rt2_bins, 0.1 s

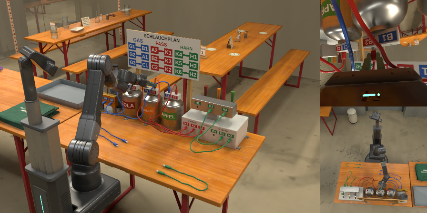R 786 70 259, 79 -42 -44, 47 88 0, 15. Base. Camera -946 -1061 1099, 76 48 -43, 53 -85 -1

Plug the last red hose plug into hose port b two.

0 128 128 127 128 128 128 254 128 128 128
